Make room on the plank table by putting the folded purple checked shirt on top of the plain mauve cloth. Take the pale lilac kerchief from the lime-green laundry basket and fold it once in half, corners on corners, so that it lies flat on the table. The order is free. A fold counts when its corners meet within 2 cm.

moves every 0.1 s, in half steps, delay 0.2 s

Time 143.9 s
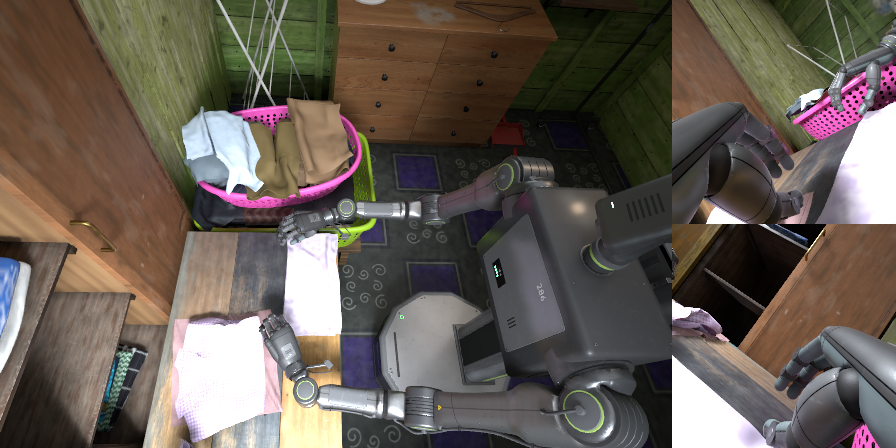C560 R480805401437574475431433473034t518529648i525581649m505582649r485582644l467584630e614775424 L479803324465571561535571439024t518465648i525423649m505423649r485423645l468420630e586770260

R506478451507500478500 L545462448504496501500
R507478444510500475500 L553458437504494501500
R507478432511500469500 L563452424506494499500
R506478417515502464500 L573448417506492499500
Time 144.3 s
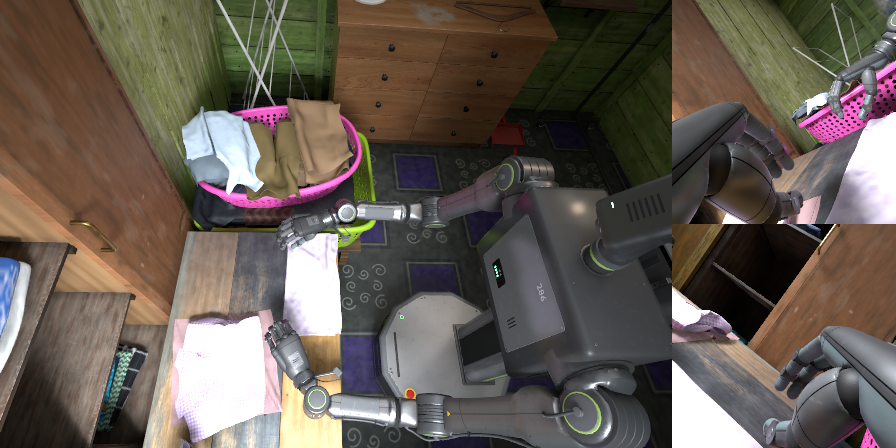C560 R481801394446581478425441470034t518530648i525581649m505582649r485582644l467584630e613777420 L485797316463570561537572441024t518465648i525423649m505423649r485423645l468420630e595775256

R503482406515502460500 L579448416506492499500
R498488392516502455500 L582456422506492499500
R493496382514502454500 L583466431506494499500
R489502370515502452500 L585474442506496499500
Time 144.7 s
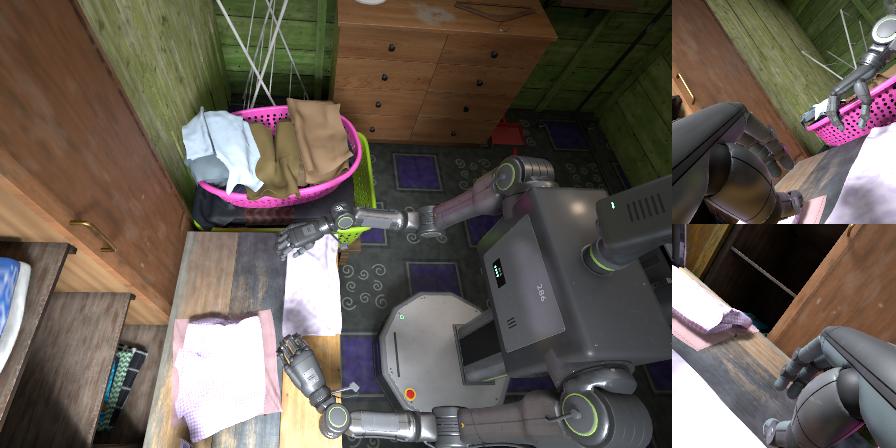C560 R483799381463592485415460467034t518530648i525581649m505582649r485582644l467584630e604778407 L497788303461569561540573444024t518465648i525423649m505423649r485423645l468420630e609780247

R488508364515502452500 L586480447506496499500
R488510361515502452500 L583482452503496499500
R487512366514502454500 L580484453503494499500
R490516382512502460500 L570486461
